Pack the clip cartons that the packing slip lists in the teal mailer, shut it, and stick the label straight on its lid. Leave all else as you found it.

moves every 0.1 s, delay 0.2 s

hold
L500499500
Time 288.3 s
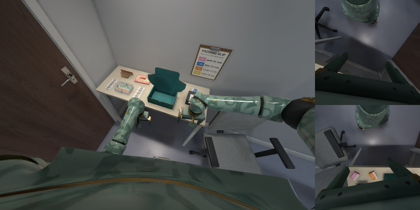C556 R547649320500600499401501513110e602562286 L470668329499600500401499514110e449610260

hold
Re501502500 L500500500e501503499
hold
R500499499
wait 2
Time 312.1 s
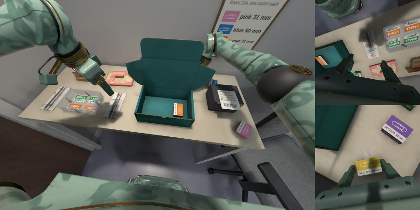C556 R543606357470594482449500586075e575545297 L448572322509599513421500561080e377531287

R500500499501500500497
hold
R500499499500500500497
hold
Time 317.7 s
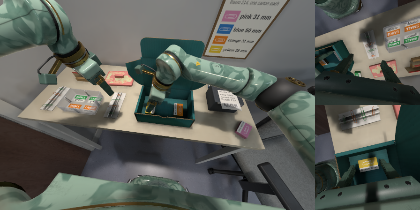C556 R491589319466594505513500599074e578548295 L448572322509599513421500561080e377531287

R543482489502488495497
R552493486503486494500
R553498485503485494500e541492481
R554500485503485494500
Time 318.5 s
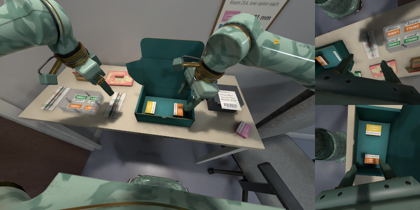C556 R533579308480598503475492596062e608535281 L448572322509599513421500561080e377531287

R555500486503485493497
R555500490503484493500
R553501498503484493500
R544502518503483492500
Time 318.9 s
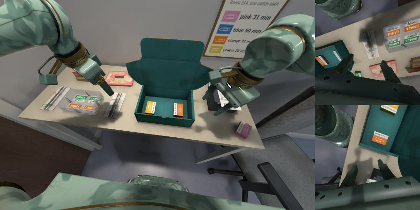C556 R553579303487599504456491589059e622531265 L448572322509599513421500561080e377531287

R532504537503483492500
R521505548503484493500
R515505553504485493497
R512506554504486493497
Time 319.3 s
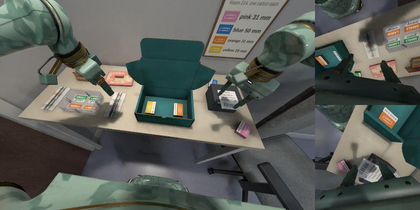C556 R568580316495600506435492575059e623528264 L448572322509599513421500561080e377531287

R511506555504486493500
R510505555504486494500
R511505555504486494500
R511505554504485494500
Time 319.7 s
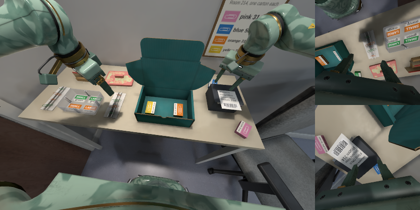C556 R573582339502599510420496560056e614526275 L448572322509599513421500561080e377531287

R510505551504486494500
R507504532503492496500
R503502512502497498500
hold
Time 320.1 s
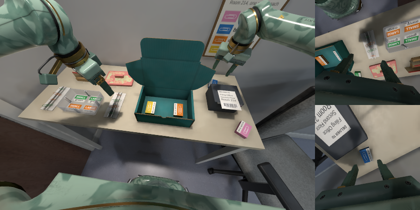C556 R577584358507599514410500544056e603526284 L448572322509599513421500561080e377531287

hold
hold
hold
R500500500
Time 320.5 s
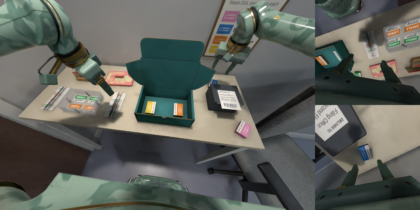C556 R577584359507599516410500544056e603527285 L448572322509599513421500561080e377531287

hold
R500500500
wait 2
R502517497500496500500
R504535495500493500497
R505543496500495500500
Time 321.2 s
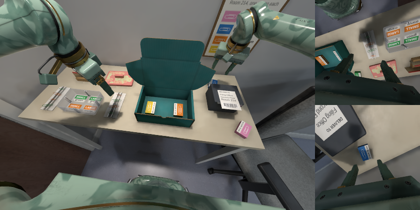C556 R578589358507599516409500540056e603528285 L448572322509599513421500561080e377531287

R503541498500497500500
R500531499
R499520499
R500508499
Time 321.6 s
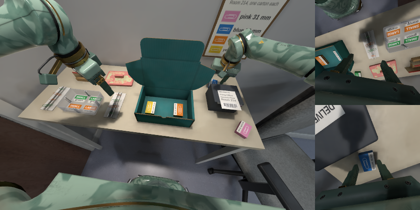C556 R579604358506599516407500537053e604537284 L448572322509599513421500561080e377531287

R500502499
hold
R500499500500500500497
hold
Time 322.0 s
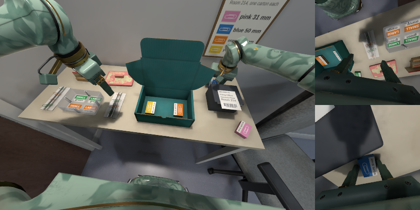C556 R578606358506599516407500537053e604538284 L448572322509599513421500561080e377531287

hold
R500499499501500500497
hold
R500500499500500500497
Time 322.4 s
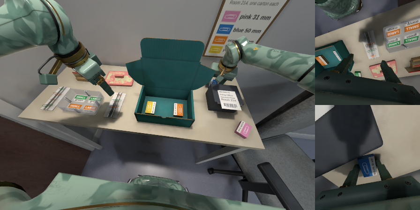C556 R579606358506598516407500537047e604538284 L448572322509599513421500561080e377531287

hold
R499499500500500500497
hold
R500499500500500500497
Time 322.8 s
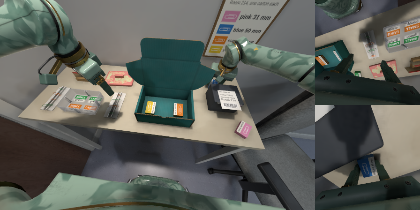C556 R579606358506598516407500537042e604538284 L448572322509599513421500561080e377531287

hold
R500499499
R500495499
R500475499
R500454499
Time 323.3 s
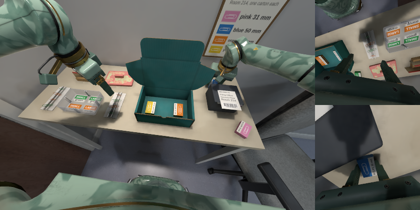C556 R579606358506599516407500537042e604538284 L448572322509599513421500561080e377531287

R499444496
R498447490e507475493
R494462473500498500500
R489478457500497500500
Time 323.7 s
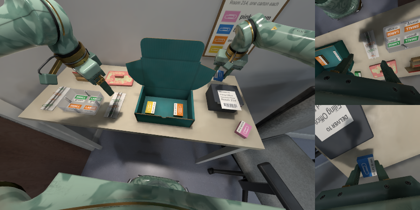C556 R578584356506598516407500537042e606527282 L448572322509599513421500561080e377531287

R486488447500496500500
R484495445499496500500
R483499446499496500500
R479500448499496500500
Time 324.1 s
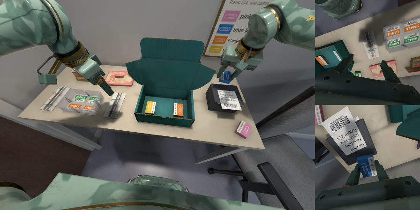C556 R572578336505598517405500532042e616523272 L448572322509599513421500561080e377531287

R467501458499496500500
R455502471499496500500
R447503485499496500500
R443504495499496501500
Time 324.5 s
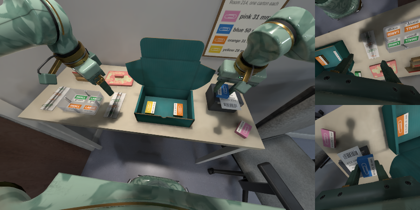C556 R558578318505598517403500526042e617522271 L448572322509599513421500561080e377531287

R442504499500496501500
R442504500500496501500
R442503500500496501500e454505530
R441503499500495501500
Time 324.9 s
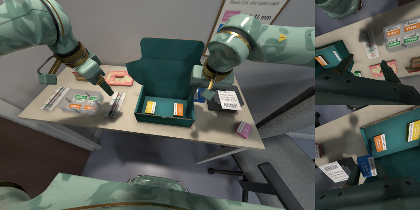C556 R534580317504598517402500520042e601522286 L448572322509599513421500561080e377531287

R441504499500495501500
R446503500500496501500
R465502499
hold
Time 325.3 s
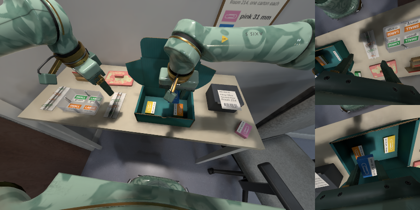C556 R510582318503599517401500514042e580523296 L448572322509599513421500561080e377531287

hold
hold
R501518499
R503536498
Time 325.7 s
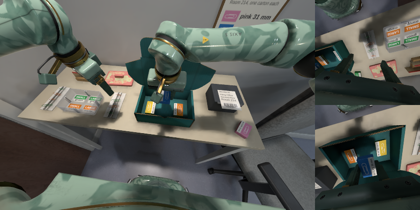C556 R507582318502599517401500514042e577524296 L448572322509599513421500561080e377531287

R503544499e501530502
R501541500e499530501
R499532499
R500521499500500500509
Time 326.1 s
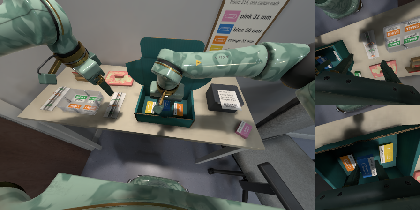C556 R508599317502599517401500513042e577535297 L448572321509599513421500561080e377531287

R500511499
hold
hold
R500495500
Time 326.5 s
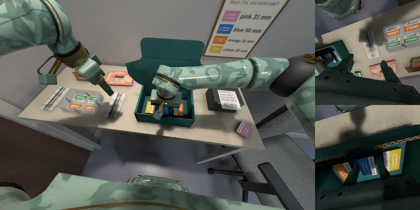C556 R508605317502599517401500513051e577538297 L448572322509599513421500561080e377531287

R500476500
R501456499
R504446498
R511449496500502500500
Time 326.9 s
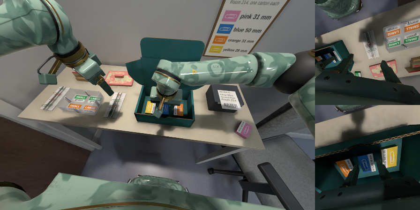C556 R508595317502599517401500513051e578532297 L448572321509599513421500561080e377531287

R528468491499506500500e526484490
R544486487497510501500
R553498485496512501500
R555502484497513501503
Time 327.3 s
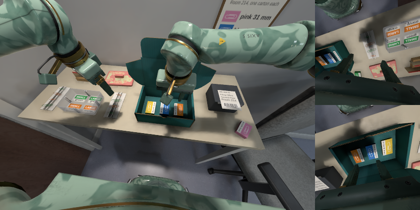C556 R519581314502599515402499521051e589524292 L448572322510599513421500561080e377531287

R555503483497513501500
R555503483496512501500
R555503484496512501500
R554503484497512501500
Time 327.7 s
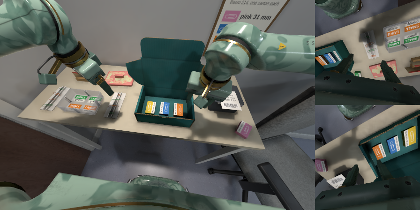C556 R542581307502599510408498539054e610525279 L448572322510599513421500561080e377531287

R554504484497512501500
R555504483496512500503
R554503483496512500500
R554503484496512501500
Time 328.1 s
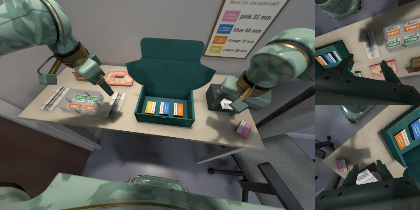C556 R565583300501600506416498554057e626528259 L448572322509599513421500561080e377531287

R554503484497512501500
R551503484497512500500
R532502490498507500500
R512501496
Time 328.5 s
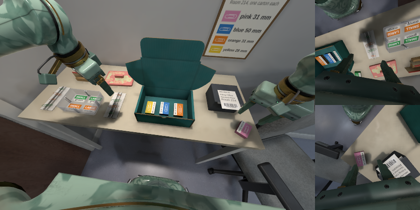C556 R587584293499600501427499568057e634530237 L448572322509599513421500561080e377531287

hold
hold
R500518497
R499535495500500500497
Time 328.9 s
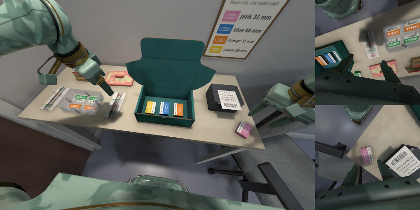C556 R590584292499600500428499569057e635531235 L448572322509599513421500561080e377531287

R499543495
R499540497
R499531499
R500520499
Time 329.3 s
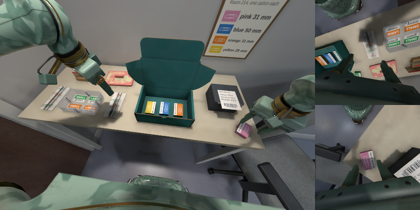C556 R590601290500600500428500569054e635535235 L448572322509599513421500561080e377531287

R500509499
hold
R500499500
R500499500500500500497
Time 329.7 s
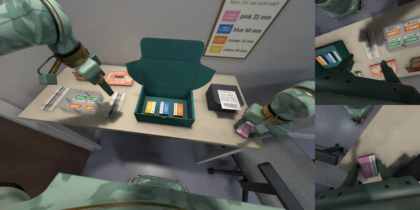C556 R590606290500600500428500569054e635537235 L448572322509599513421500561080e377531287

hold
R500499500500500500497
hold
R500500500500500500497
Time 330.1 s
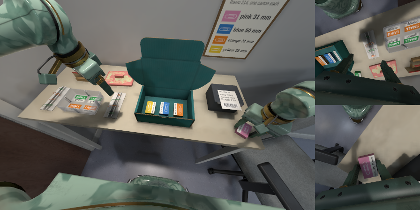C556 R590606290500600500428500569048e635537235 L448572322509599513421500561080e377531287

hold
R500500499500500500497
R500499499
R500499499500500500497
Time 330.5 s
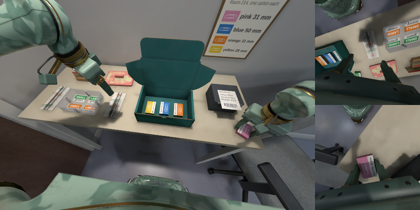C556 R590606290499600500428500569042e635537235 L448572322509599513421500561080e377531287

hold
R500496500
R500476500
R499454500
R497444500
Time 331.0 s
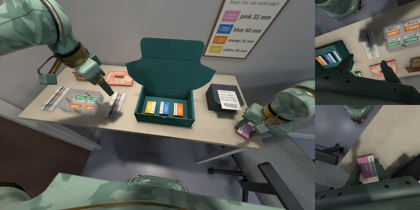C556 R590604290499600500428500569041e635536235 L448572322509599513421500561080e377531287

R491448501
R474464507499495500500
R458480513500490499500e487487545
R448492516500488499500e481489554
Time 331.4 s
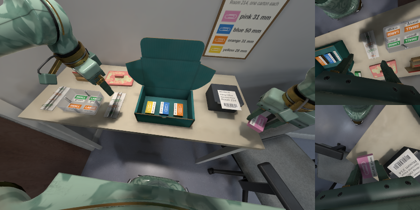C556 R587583291499600501427499569041e634530239 L448572322509599513421500561080e377531287

R447499516500488500500e476494554
R446502516500487501500e471496553
R445502517500487501500
R445502517500488501500
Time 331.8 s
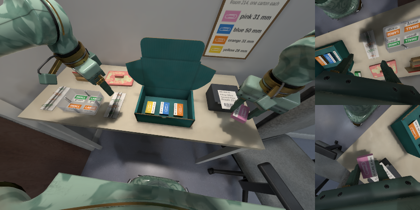C556 R565580298501600500416501555041e624527262 L448572321509599513421500561080e377531287

R445502517500488501500
R444502517500488501500
R445501516500488501500
R445501516501488501500
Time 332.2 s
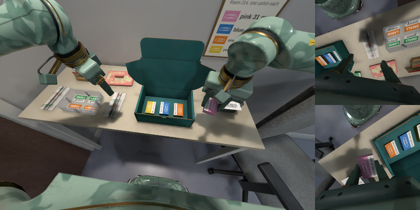C556 R542581306500600499408501539041e606526282 L448572322509599513421500561080e377531287

R446502516501488501500
R445502517501488501500
R449502516500489501500
R468501510501493500500
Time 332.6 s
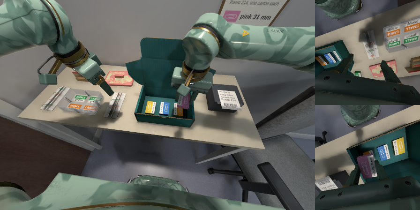C556 R519582313500600499402500522041e585525294 L448572322509599513421500561080e377531287

hold
hold
R501499499500500501500
R500500500500500501500
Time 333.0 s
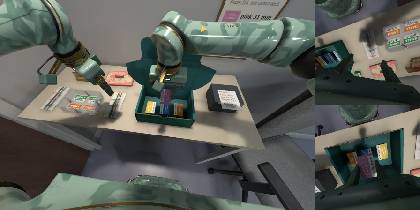C556 R508582317501600500401501514041e577524296 L448572322509599513421500561080e377531287

R500500500e502505500
hold
hold
R499515501
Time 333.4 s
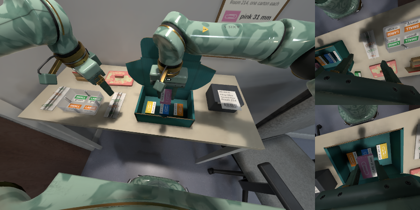C556 R508582317500600500401500514041e577526296 L448572322509599513421500561080e377531287

R499531502
R500537501
R500533500
R500525499
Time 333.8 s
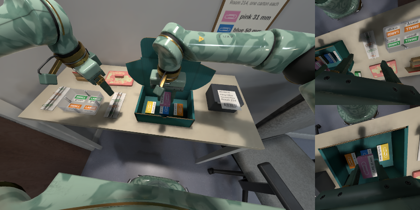C556 R508591318500600500401500514041e577532297 L448572322509599513421500561080e377531287

R500517499500500500509
R500508499
R500502500
hold
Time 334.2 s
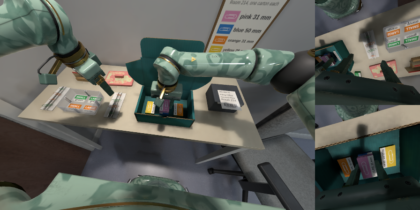C556 R508601318500600500401500514050e576537297 L448572322509599513421500561080e377531287

R500496500
R501482499
R501466499
R500459499e501478499
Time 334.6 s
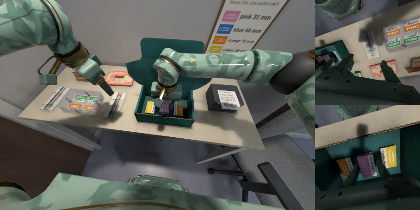C556 R508598318500600500401500514050e577535297 L448572322509599513421500561080e377531287

R500458499
R500459499
R500461499
R500475499
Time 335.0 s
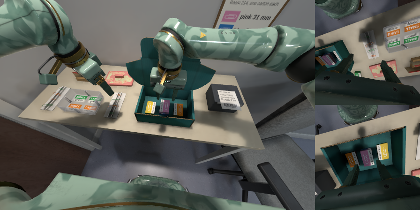C556 R508580318500600500401500514050e577524296 L448572322509599513421500561080e377531287

hold
R500500500
hold
B499500500
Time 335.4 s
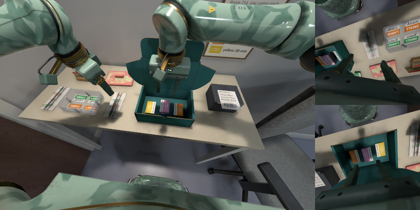C556 R508574318500600500401500514050e577520296 L448572322509599513421500561080e377531287

B491501500
B477501500
B462502499
B451502499
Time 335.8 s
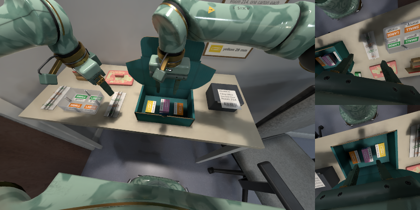C556 R508575318500600499401500514050e577520295 L448572321509599512421500561080e377531286

B446503499
B449503499
B456503499
B469502500
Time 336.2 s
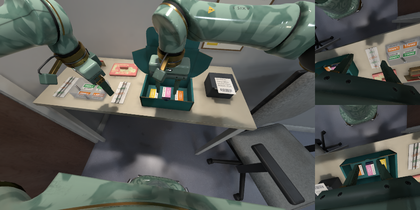C556 R508574318500600500401500514050e577520296 L448572322509599513421500561080e377531287

B485501500
hold
hold
hold
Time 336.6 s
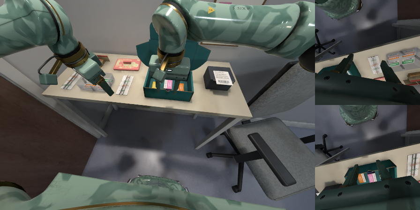C556 R508574318500600500401500514050e577520296 L448572322509599513421500561080e377531287

hold
hold
hold
hold
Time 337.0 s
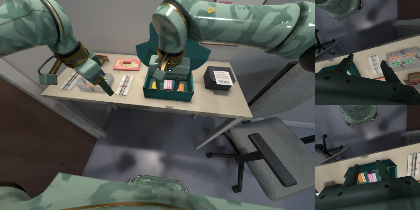C556 R508574318500600500401500514050e577520296 L448572322509599513421500561080e377531287

R500499499
hold
R501499500500501500497 L500499501501501500500
R514496508496510506500 L505496513508510504500
R530491519491521513497 L511492528516521510500
